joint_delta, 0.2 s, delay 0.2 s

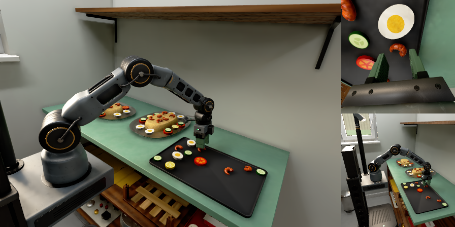R joints 29 45 76 -8 54 61, 543 -296 46, 0 -14 -99, 100 7 -1, 45. Torso joints 471. Base. Camera -196 -584 495, 78 51 -38, 57 -82 8

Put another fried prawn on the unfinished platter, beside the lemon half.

R504526500497474509497
